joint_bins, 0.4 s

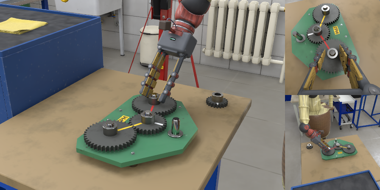R joints -1 -1 86 62 -126 -49 -133, 514 174 76, -1 61 -80, 100 3 0, 45. Torso joints 266. Camera -48 838 480, 61 -66 -43, -73 -68 0

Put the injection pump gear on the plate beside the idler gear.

135 112 126 142 123 124 131 108 128
